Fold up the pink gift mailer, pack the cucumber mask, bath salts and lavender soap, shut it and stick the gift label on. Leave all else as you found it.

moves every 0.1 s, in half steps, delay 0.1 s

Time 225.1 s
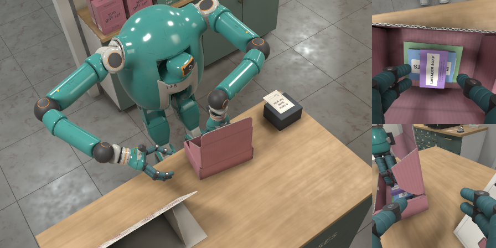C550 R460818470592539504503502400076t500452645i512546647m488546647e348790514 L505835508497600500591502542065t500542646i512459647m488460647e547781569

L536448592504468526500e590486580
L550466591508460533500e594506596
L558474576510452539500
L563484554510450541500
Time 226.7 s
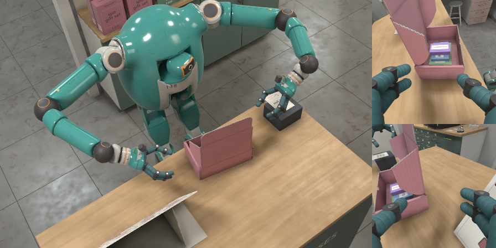C550 R460818470592539504503502400076t500452645i512546647m488546647e348790514 L554819525429551452452515586066t500542646i512459647m488459647e583792628

L544500421507452535500e493518473
L527500450503470522500
hold
hold
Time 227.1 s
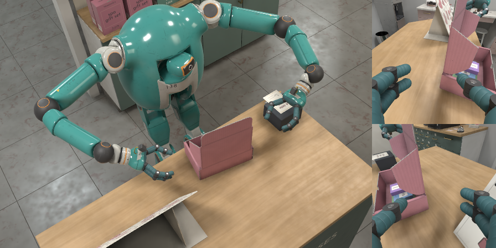C550 R460818470592539504503502400076t500452645i512546647m488546647e348790514 L561819511435539435429499570066t500542646i512459647m488459647e581797622

hold
L500500500500500500500
L500500500
R511500501500498500500t500508500i500492500m500491500 L493498496500502500500t500495500i500505500m500505500
R528500503500494500500t500511500i500488500m500488500 L480498486500506500500
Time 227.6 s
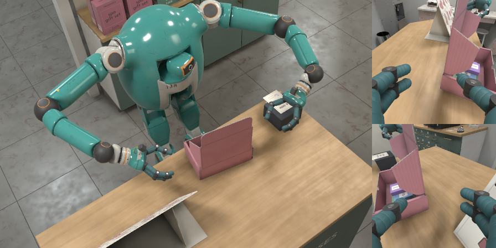C550 R460818470592539504503502400076t500452645i512546647m488546647e348790514 L561819511435539435429499570066t500542646i512459647m488459647e581797622

R540500504500490500500t500510500i500488500m500488500 L472500478500510500500t500495500i500505500m500505500
R545500505500490500500t500502500i500498500m500498500 L469502477500512500500t500495500i500505500m500505500
R545500505500490500500t500510498i500493499m500492499 L470500479500512500500t500499500i500501500m500501500
R543498506498490499500t500502500i500499500m500499500 L468500479500510500500t500494499i500505499m500505499
